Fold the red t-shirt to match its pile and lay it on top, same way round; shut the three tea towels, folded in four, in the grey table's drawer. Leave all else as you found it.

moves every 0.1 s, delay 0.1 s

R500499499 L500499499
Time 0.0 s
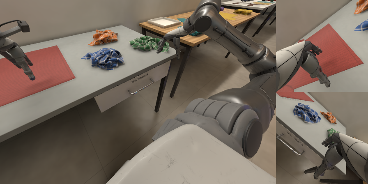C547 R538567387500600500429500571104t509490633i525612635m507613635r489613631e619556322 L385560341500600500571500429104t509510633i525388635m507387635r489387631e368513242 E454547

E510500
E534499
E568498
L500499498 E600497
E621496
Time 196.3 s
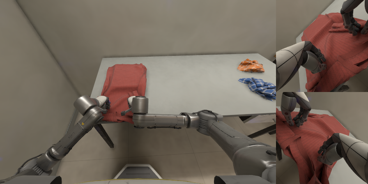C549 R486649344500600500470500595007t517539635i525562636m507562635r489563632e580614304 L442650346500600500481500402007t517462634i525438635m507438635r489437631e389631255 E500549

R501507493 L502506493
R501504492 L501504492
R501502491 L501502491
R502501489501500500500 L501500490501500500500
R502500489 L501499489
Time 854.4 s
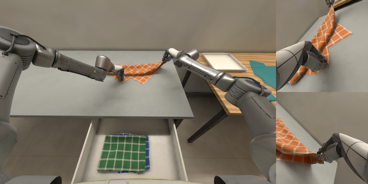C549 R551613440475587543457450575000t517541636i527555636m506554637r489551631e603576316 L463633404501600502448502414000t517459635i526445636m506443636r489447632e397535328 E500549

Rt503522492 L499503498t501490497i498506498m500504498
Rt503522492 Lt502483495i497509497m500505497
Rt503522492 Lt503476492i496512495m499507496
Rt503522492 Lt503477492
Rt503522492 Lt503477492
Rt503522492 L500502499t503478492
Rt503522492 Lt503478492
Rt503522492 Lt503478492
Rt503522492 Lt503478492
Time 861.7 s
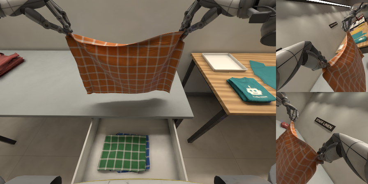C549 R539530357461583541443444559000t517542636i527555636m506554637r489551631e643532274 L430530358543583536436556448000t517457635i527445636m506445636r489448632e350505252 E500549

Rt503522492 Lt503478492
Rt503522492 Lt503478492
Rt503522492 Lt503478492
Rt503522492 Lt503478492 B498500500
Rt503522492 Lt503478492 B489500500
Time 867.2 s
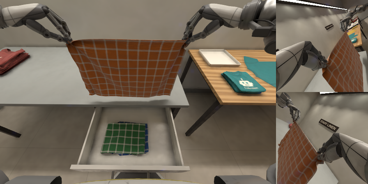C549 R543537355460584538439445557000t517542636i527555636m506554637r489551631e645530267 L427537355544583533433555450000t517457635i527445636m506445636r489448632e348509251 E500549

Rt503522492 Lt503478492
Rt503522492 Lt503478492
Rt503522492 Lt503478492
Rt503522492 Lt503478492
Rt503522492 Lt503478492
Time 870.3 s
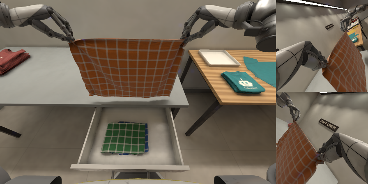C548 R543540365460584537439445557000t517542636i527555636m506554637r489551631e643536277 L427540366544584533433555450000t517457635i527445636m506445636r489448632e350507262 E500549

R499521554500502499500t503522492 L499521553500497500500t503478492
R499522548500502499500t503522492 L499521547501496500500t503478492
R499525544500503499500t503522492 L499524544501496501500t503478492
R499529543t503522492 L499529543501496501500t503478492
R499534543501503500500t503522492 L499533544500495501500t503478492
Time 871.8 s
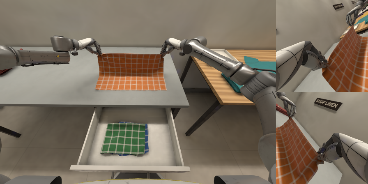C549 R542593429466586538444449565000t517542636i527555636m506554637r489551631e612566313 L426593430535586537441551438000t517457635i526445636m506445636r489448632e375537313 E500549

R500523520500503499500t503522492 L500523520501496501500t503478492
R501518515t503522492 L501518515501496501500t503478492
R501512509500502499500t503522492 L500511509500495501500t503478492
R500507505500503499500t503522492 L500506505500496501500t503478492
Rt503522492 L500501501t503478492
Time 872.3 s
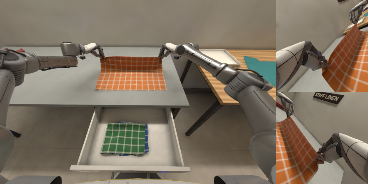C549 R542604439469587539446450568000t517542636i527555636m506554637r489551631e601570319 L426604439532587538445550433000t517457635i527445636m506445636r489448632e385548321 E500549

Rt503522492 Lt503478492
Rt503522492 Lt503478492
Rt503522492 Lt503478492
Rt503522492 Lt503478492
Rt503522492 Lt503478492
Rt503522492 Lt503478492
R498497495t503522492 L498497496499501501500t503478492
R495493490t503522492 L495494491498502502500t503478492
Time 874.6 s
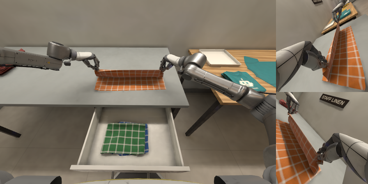C549 R539608399472590534442456569000t517542636i527555636m506554637r489551631e624582296 L423608400520597514418524448000t517457635i527445636m506445636r489448632e371525308 E500549

R501520478499499499500t503522492 L502520478496507505500t502479492
R501521478498499499500t503522492 L502521479497507505500t502479492e501508503
R500521479498499499500t503522492 L502521479497506505500t502479492
R500522480498499499500t503522492 L501521480497506506500t502479492
R500522481t503522492 L501521481497507506500t502479492e504508506
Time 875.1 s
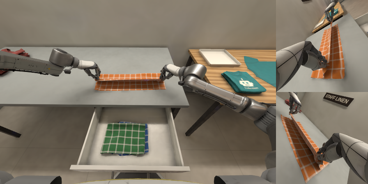C549 R539618389473591532440458569000t517542636i527555636m506554637r489551631e626587289 L423618390512599507412514456000t517457635i527445636m506445636r489448632e370527308 E500549

R501520484499500499500t503522492 L502519484497506505500t502479492e504511507
R501515488499500499500t503522492 L501516488498504504500t502479492e504508506
R500509492t503522492 L500509493499503502500t502479492e504505505
Rt503522492 L500503496499501501500t502479492e503504504
Rt503522492 Lt502479492
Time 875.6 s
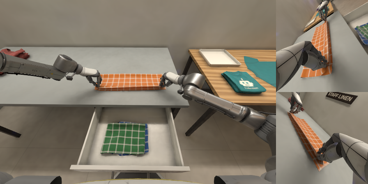C549 R539628382474592530440461569000t517542636i527555636m506554637r489551631e626593284 L424628383505600502407505464000t517457635i527445636m506445636r489448632e371529309 E500549

Rt503522492 Lt502479492
Rt503522492 Lt502479492
Rt503522492 Lt502479492
Rt503522492 Lt502479492
R500500499499500499500t503522492 L500500499t502479492
R501501499499499499500t503522492 L500502499500501501500t502479492
R501502499499499499500t503522492 L499505500500502502500t502479492
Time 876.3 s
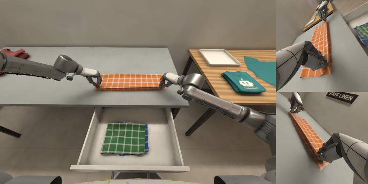C549 R539628382475592529439462570000t517542636i527555636m506554637r489551631e626593284 L424628383504600502407505464000t517457635i527445636m506445636r489448632e371530310 E500549

R501503499499499498500t503522492 L500507500500502502500t502479492
R501503500498499498500t503522492 L500506499499502501500t502479492
R501502500t503522492 L500504498499501501500t502479492
Rt503522492 L499502498t502479492
Rt503522492 Lt502479492
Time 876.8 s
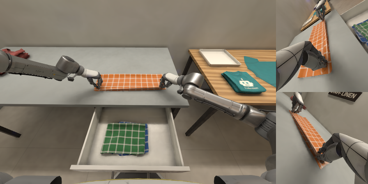C549 R539630382476594526437465569000t517542636i527555636m506554637r489551631e626591286 L423632383502600501406502466000t517457635i527445636m506445636r489448632e373531311 E500549

Rt503522492 Lt502479492
R500499499t503522492 Lt502479492
Rt503522492 Lt502479492
Rt502521492i496488495m500493496r500501501 Lt502480492i496513495m500505497r500499500
Rt501511495i497497498m500501498r500508501 Lt500492496i498502499m501496499r500491501
Rt499495498i499512501m500514500r500516501 Lt498511499i500485501m501482501r500477502
Rt498486499i500514499m500515500r500518501 Lt497521499i499476500m500477500r500476500
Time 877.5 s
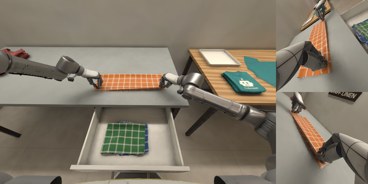C549 R539630382476594526437465570000t517543635i526557636m506556636r489556632e626591286 L423632383502600501406502466000t517458635i526444636m506442635r489442632e373531311 E500549

Rt497483500i499517499m500516499r500510499 Lt496522499i499476498m500484499r500485499
Rt498489500i499510499m500509499r500508499 Lt498513500i499487498m500491499r500491498
Rt499497500i499504500 Lt499504500
hold
hold
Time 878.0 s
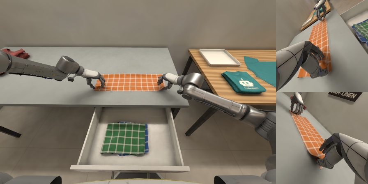C549 R539630382476594526437465569030t515528634i525574635m507574635r489574631e626591286 L423632383502600501406502466043t514479634i525420635m507420635r488419631e373531311 E500549

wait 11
R501499498 L500498499
R504499495 L500495499
R508499491 L500491499e500500500
R511498487 L500487499e498499498
R512497485 L500484499
R511497487500499500500 L500484499
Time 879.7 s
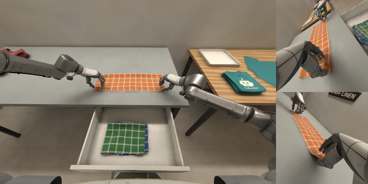C549 R543630378476593527437464569030t515528634i525574635m507574635r489574631e630589281 L423628383502600501406502466043t514479634i525420635m507420635r488419631e372529310 E500549

R508497490499499499500 L500486499500501500500
R506494493498498499500 L500487500
R504490495498497499500 L499487500500501500500e499498498
R503485496499497498500 L499487499500501500500e499500499
R502481496499497498500 L499489498500501500500e499500499
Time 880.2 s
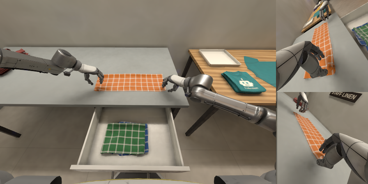C549 R546626374477594524435467568030t515528634i525574635m507574635r489574631e634581280 L423621383502600501405502467043t514479634i525420635m507420635r488419631e371526308 E500549

R502478497498497499500 L500489499500501500500
R502478498498497499500 L500490499500501500500
R501481499499498499500 L500493499500501500500
R500485499499498499500 L500495499
hold
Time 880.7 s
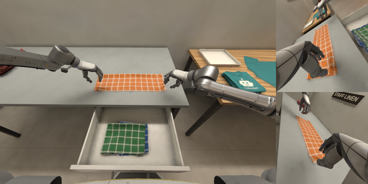C549 R547617373478595521431470566030t515528634i525574635m507574635r489574631e637570283 L423616383502600501405502469043t514479634i525420635m507420635r488419631e370524308 E500549

R500497499
hold
L500499499
B501502500
B507509500
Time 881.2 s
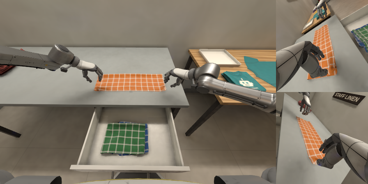C549 R547615373478596520430470565030t515528634i525574635m507574635r489574631e637570283 L423616383502600501405502469043t514479634i525420635m507420635r488419631e370524307 E500549

B515519500
B519525500
R496500501 B517522500
B509512500
hold
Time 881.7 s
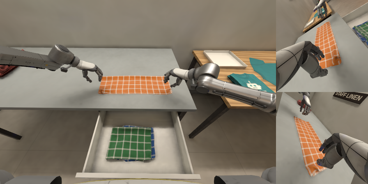C549 R548616372479596520430471565030t515528634i525574635m507574635r489574631e639569281 L423617382503600500405502469043t514479634i525420635m507420635r488419631e373524306 E500549

hold
hold
hold
hold
hold
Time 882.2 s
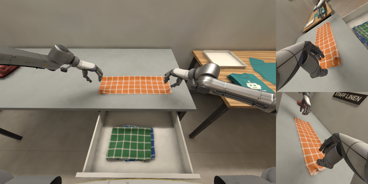C549 R547616373478596520430471565030t515528634i525574635m507574635r489574631e637570283 L423616383502600501405502469043t514479634i525420635m507420635r488419631e371524307 E500549

hold
hold
hold
hold
R497499505499497499500t499497500i500503500m500503500r500503500 L507499498500501500500t500501500i500499500m500499500r500499500
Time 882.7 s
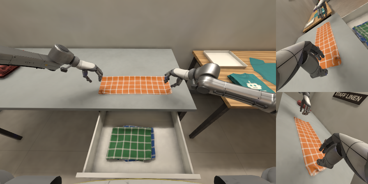C549 R547615373478596520430470565030t515528634i525574635m507574635r489574631e637569283 L423616383502600501405502469043t514479634i525420635m507420635r488419631e370524308 E500549

R494498511499494497500t499493500i500507500m500506500r500507500 L516498496500502500500
R490497517498491496500t499493500m500506500r500507500 L526497495500503500500m500499500
R486498521497489495500m500504500 L533498494500504500500
R482497523497488494500 L535498494500505499500
R480496522497487494500 L535498493500505499500
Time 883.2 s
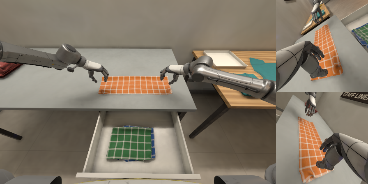C549 R542615382483598513418479553044t514520634i525581635m507581635r488582631e629563297 L436615381502600500403502475045t514480634i525419635m507419635r488418631e375523311 E500549

R478496521497487494500 L535497494500504500500
R476497519497487494500 L536498494500504500500
R474498518498487494500 L535499495500505499500
R473498518498488494500 L535499496500505499500
R472498517498489494500 L535499496500505499500
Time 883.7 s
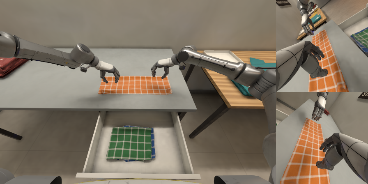C549 R530615392490599505407489534045t514520634i525581635m507581635r488582631e615561312 L453615379502600500402502483045t514480634i525419635m507419635r488418631e381522316 E500549

R470498515498490495500 L536499497500505500500
R468500514499493497500 L536500497500505500500
R466503513500495498500e458499522 L535502497501505500500
R463506512500496498500 L535506497501505500500
R459507512501496499500 L535508498500505500500
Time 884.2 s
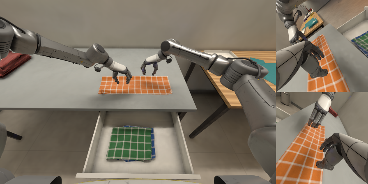C549 R512616401497600500402497520045t514520634i525581635m507581635r488582631e589560328 L474617377502600500400502493045t514480634i525419635m507419635r488418631e396523325 E500549

R455510511501496499500 L535509498500505500500
R456511509501496498500 L533509498500505501500
R462508506501497499500 L528508498501504501500
R472506504501498499500 L520505499501503500500
R486502501 L511502498
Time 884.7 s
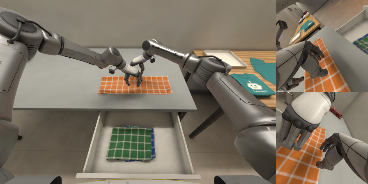C549 R491621406499600500401499513045t514520634i525581635m507581635r488582631e566563333 L490621377501600500400501501045t514480634i525419635m507419635r488418631e408527331 E500549

R496500499
hold
hold
hold
hold
L500499500
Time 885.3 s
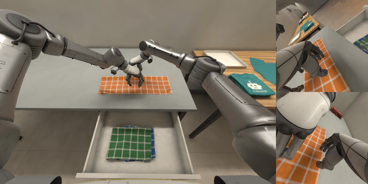C549 R490622406499600500401499513045t514520634i525581635m507581635r488582631e565563333 L491622377501600500400501501045t514480634i525419635m507419635r488418631e409527331 E500549

L500499500
hold
hold
R500502498 L500503499
R500506499 L500507499
R500511499 L500511499
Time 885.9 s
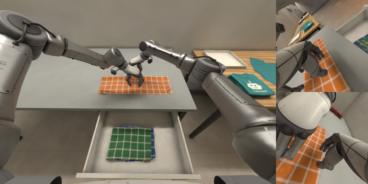C549 R490623406499600500401499513045t514520634i525581635m507581635r488582631e565563333 L490623377501600500400501501045t514480634i525419635m507419635r488418631e409528331 E500549

R500514499 L500514499
R500515498 L500516499
R500515498e491506499 L500515499
R501512498 L500512498
R501508498 L501508498
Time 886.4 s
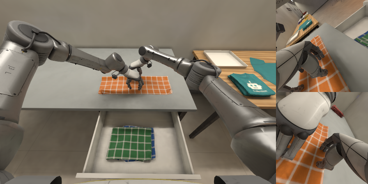C549 R490631406499600500401499513045t514520634i525581635m507581635r488582631e563567333 L490631377501600500400501501045t514480634i525419635m507419635r488418631e410535332 E500549

L501504499
L500501499
hold
R500499498
hold
R500501498 L501501499
R501502499 L501503499
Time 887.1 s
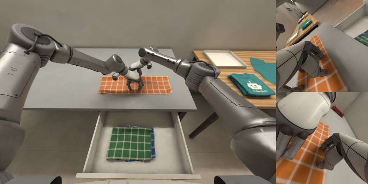C549 R490632406499600500401499513045t514520634i525581635m507581635r488582631e562568333 L490632377501600500400501501045t514480634i525419635m507419635r488418631e410536332 E500549

hold
R500500498 L500500499
R500501498 L500501499
hold
R500502498 L500502499
hold
Li500500501
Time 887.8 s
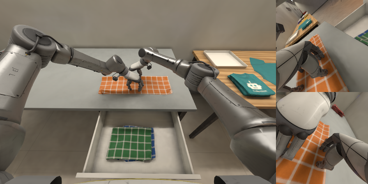C549 R490633407499600500401499513045t514520634i525581635m507581635r488582631e561569333 L490633377501600500400501501045t514480634i525419635m507419635r488418631e410537333 E500549

hold
Ri501501500
Li499500500
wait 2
Rt501504500i500497500m500497500r500496500 Lt501497500i500504500m500503500r500503500
R501502498500500501500t501505500i500495500m500495500r500495500 Lt501495500i500505500m500505500r500504500
Rr500495500 Li500506500r500504500
R501501498499500501500t501504500i500495500m500495500r500495500 Lt501496500i500506500m500505500r500504500
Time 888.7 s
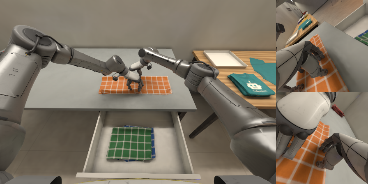C549 R490633407499600501401499513038t514522634i525577635m507577635r489577631e562569333 L490633377502600500400502501038t514477634i524423636m507423635r488422631e410537333 E500549

Rt501504500i500495500m500495500r500495500 Lt501496500i500506500m500505500r500504500
Rt501504500i500495500m500495500r500495500 Lt501496500i500506500m500505500r500504500
R500502499t501504500i500495500m500495500r500495500 Lt501496500i500506500m500505500r500504500
Rt501505500i500495500m500495500r500495500 Lt501496500i500506500m500505500r500504500
R500502498i500495500m500495500r500495500 Lt501496500i500506500m500505500r500504500
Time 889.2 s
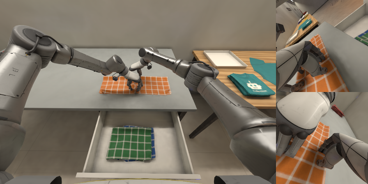C549 R490633407499600500401499513027t515526634i525569635m507569635r489569631e561569333 L491633377502600500400502501025t515472634i525431636m507431635r489428631e410537333 E500549

Rt501505500i500495500m500495500r500495500 Lt501496500i500507499m500505500r500504500
Rt501505500i500495500m500495500r500495500 Lt501495500i500507499m500505500r500504500
Rt501505500i500495500m500495500r500495500 Lt501495500i500506500m500505500r500504500
Rt501505500i500495500m500495500r500495500 Lt501495500i500504500m500505500r500504500
Rt501505500i500494500m500495500r500495500 Lt501495500i500505500m500505500r500504500
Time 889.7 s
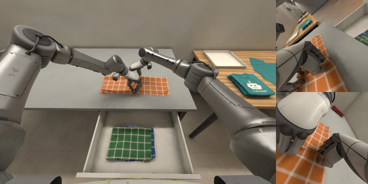C549 R490633407499600500401499513013t515532634i525562636m507561635r489561631e561569333 L490633377501600500400501501011t516467634i525440636m507439635r489435631e410537333 E500549

Rt501505500i500494500m500495500r500495500 L500502499t501495500i500506500m500505500r500504500
Rt501506500i499494500m500495500r500495500 Lt501494500i500506500m500506500r500504500
Rt501506500i499493499m500495500r500494500 Lt501493500i500506499m500506500r500504500
Rt501507500i499493498m500494500r500495500 Lt501495499i499503499m500502499r500505500
Rt501507498m500498499 Lt502488497i499506498m499504498r500507500
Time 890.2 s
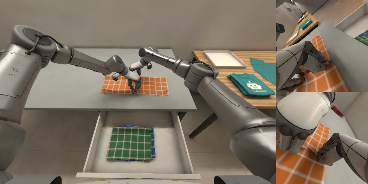C549 R490633407498600500401498513004t516535636i525555636m507555636r489553632e561569333 L491633378501600500400501501002t516464635i525447635m507444636r489441631e410537333 E500549

Rt502515496i498491497m499496498 Lt502482494i498509496m499506497r500507500
Rt503521493i497488495m499494496 Lt502479493i497511495m499507497
Rt503523493i496487495m499493497 Lt502479493m500507497
Rt502521493 Lt502480493
Rt502520493 Lt502480493
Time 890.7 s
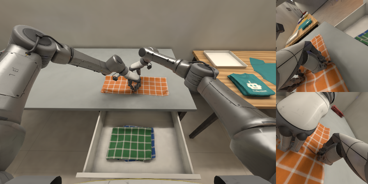C549 R490633407498600500401498513000t517539635i524554636m506555636r489552632e561569333 L490633378501600500400501501000t516462635i525446635m507445636r489448631e410537333 E500549

Rt502520493 Lt502480493
R502502499t502520493 L500499499t502480493
R502498499t502520493 L500495499t502480493
R502491499t502520493 L500489499t502480493
R501483498501500500500t502520493 L501482498t502480493
R500477497t502520493 L501478498t502480493
R501476497t502520493 L500476498t502480493
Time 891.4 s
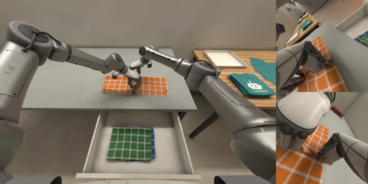C549 R490628406498600500401498513000t517539635i524554636m506555636r489552632e564566333 L491628377501600500400501501000t516462635i525446635m507445636r489448631e409531331 E500549

R501480498t502520493 L500480498t502480493
R500485499500500499500t502520493 L500485499t502480493
R500490499t502520493 L500491500t502480493
Rt502520493 L500495500t502480493
R501498498t502520493 Lt502480493
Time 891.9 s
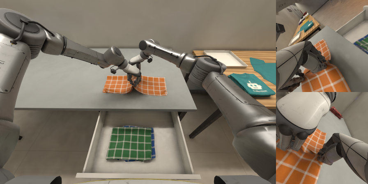C549 R490620406499600500401499513000t517539635i524554635m506555636r489552632e565562333 L490620377501600500400501501000t516462635i525446635m507445636r489448631e409526331 E500549

Rt502520493 Lt502480493
Rt502520493 Lt502480493
Rt502520493 Lt502480493
Rt502520493 Lt502480493
R500496498t502520493 L501496498t502480493
R501490498500500501500t502520493 L501490498t502480493
R501481499500500502500t502520493 L500481499500500499500t502480493
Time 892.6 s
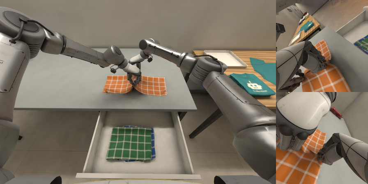C549 R490619406499600500401499513000t517539635i524554635m506555636r489552632e566562333 L491618377501600500400501501000t516462635i525446635m507445636r489448631e409525330 E500549

R501473499500500502500t502520493e501486501 L500473499500500498500t502480493
R501468498501500502500t502520493 L500468498500500498500t502480493
R501466498501500502500t502520493 L500467498500500498500t502480493
R501467498500500503500t502520493 L500467498500500498500t502480493
R501467499t502520493 L500467499499500498500t502480493
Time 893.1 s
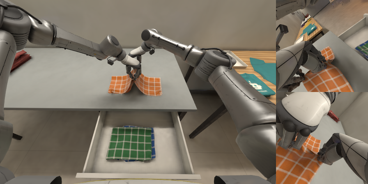C549 R490603406494600501401494513000t517539635i524553635m506555636r489552632e570554334 L490603377505600500400505501000t516462635i525446635m507445636r489448631e405516327 E500549

R502467499500500502500t502520493 L500466499500500498500t502480493
R501467499500500502500t502520493 L500467498500500498500t502480493
R501466498500500503500t502520493e499483501 L500467498500500497500t502480493
R501467498500500503500t502520493 L500467499t502480493
R501467499t502520493 L500467499500500498500t502480493
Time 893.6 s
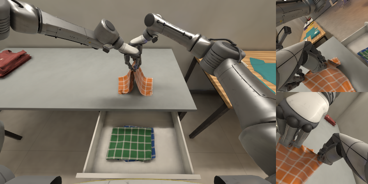C549 R491586406490600501401490513000t517539635i524553635m506555636r489552632e572546334 L491586377509600500400509501000t516462635i525446635m507445636r489448631e403508323 E500549

R501468499500500502500t502520493 L501467499499500498500t502480493
R501467498501500503500t502520493 L500467498499500497500t502480493
R502467498t502520493 L500467498t502480493
R502470498500500502500t502520493 L500470498500500498500t502480493
R501475499t502520493 L500476498t502480493
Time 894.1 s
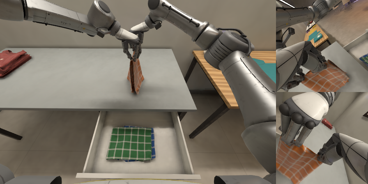C549 R491569406486599502402486513000t517539635i524553635m506555636r489552632e572539334 L491569376514599500401514501000t516462635i525446635m507445636r489448631e401501319 E500549

R501485499500500501500t502520493 L500485499500500499500t502480493
R500493499t502520493 L500493499t502480493
Rt502520493 L501497499t502480493
Rt502520493 Lt502480493
Rt502520493 Lt502480493
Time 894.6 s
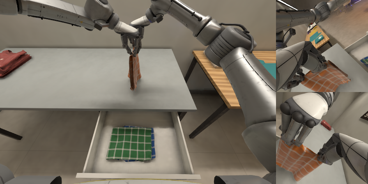C549 R491566406486599502402485513000t517539635i524553635m506555636r489552632e571537334 L491565376514599500401514501000t516462635i525446635m507445636r489448631e401500318 E500549

Rt502520493 Lt502480493
Rt502520493 Lt502480493
Rt502520493 Lt502480493
Rt502520493 Lt502480493
Rt502520493 L501499498t502480493
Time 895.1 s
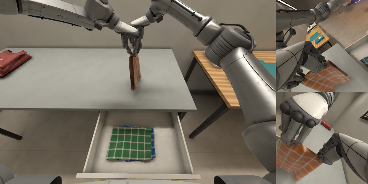C549 R491566406486599502402485513000t517539635i524553635m506555636r489552632e571537334 L491565376514599500401514501000t516462635i525446635m507445636r489448631e401500318 E500549

Rt502520493 Lt502480493
Rt502520493 Lt502480493
Rt502520493 Lt502480493
Rt502520493 Lt502480493
Rt502520493 Lt502480493
